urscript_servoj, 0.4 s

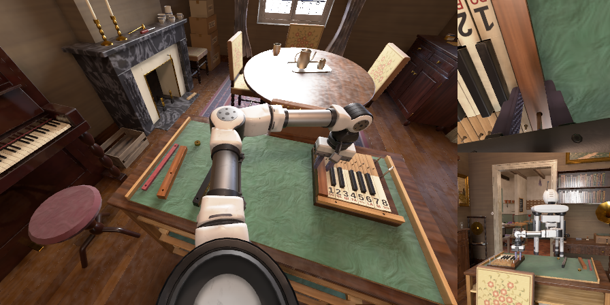R joints -5 94 90 95 86 90 108, 634 -364 68, 0 0 -100, 31 95 0, 29. Torso joints 622. Base. Head -1 47. Camera 249 -1 573, 68 -1 -74, -2 -100 0
servoj([-0.0871, 1.6457, 1.5675, 1.6629, 1.4959, 1.5694, 1.8854])
rq_move(187)
set_torso([0.622])
set_base([0.000, 0.000, 0.0000])
set_head([-0.0176, 0.8287])

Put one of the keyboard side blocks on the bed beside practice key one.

rq_move(152)
set_head([-0.0154, 0.8265])
